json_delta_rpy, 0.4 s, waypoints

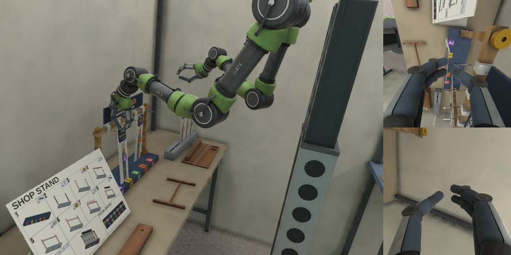R 603 -406 489, 94 15 -31, 25 33 91, 13, tips 0 -16 146, 12 15 147, -12 15 147. L 638 106 331, -5 0 -100, 100 3 -5, 0, tips 0 8 145, 12 -7 147, -12 -7 146. Base. Camera 0 1076 794, 30 -88 -36, -93 -36 10

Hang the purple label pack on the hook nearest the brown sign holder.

{"right": {"position": {"x": -0.9, "y": 0.1, "z": 0.4}, "rotation": {"roll": 0.0, "pitch": -0.1, "yaw": 0.0}, "thumb": {"thumb_x": 0.0, "thumb_y": -0.2, "thumb_z": 0.1}, "index": {"index_x": 0.0, "index_y": 0.4, "index_z": 0.1}, "middle": {"middle_x": 0.0, "middle_y": -0.1, "middle_z": 0.0}}, "left": {"position": {"x": -10.7, "y": -0.3, "z": 2.0}, "thumb": {"thumb_x": 0.0, "thumb_y": -6.5, "thumb_z": -2.6}, "index": {"index_x": 0.0, "index_y": 7.5, "index_z": -3.2}, "middle": {"middle_x": 0.0, "middle_y": 7.5, "middle_z": -3.3}}, "base": {"forward": -0.1, "left": 0.2, "turn_left": 0.0}}
